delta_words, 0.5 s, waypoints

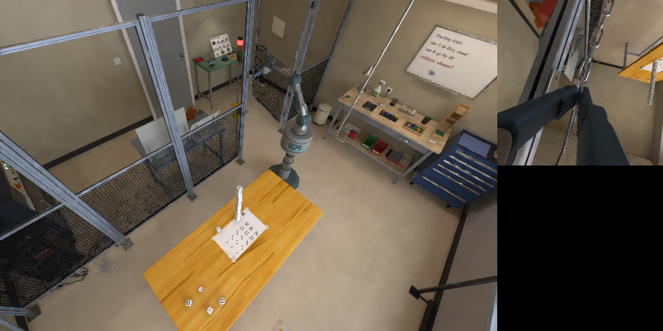R 139 1187 2123, -74 44 -52, 58 1 -82, 5. Base. Camera 1926, 6 79 61, 100 -8 0

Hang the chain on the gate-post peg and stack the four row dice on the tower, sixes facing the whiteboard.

R tipaway 0 open 16 B500500500
